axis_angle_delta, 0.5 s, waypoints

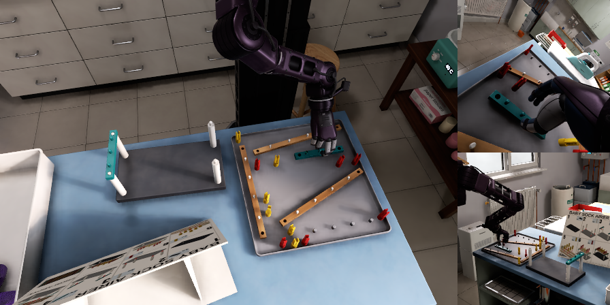R 427 17 52, 2 0 -100, 100 0 2, 32, tips 12 17 104, 20 61 105, 5 62 105, -8 33 55, -18 33 50. Base. Camera 879 -307 809, -53 7 -84, 17 99 -3

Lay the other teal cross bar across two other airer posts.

position: 0.0 -0.2 -3.5; rotation: 0.15 0.99 0.00 0.2; gripper: 1.5; thumb: 0.0 0.9 0.0; index: 0.0 -1.0 0.0; middle: 0.0 -1.0 0.0; ring: 0.0 0.0 -0.1; little: 0.0 0.0 0.0
base: 0.0 0.0 0.0
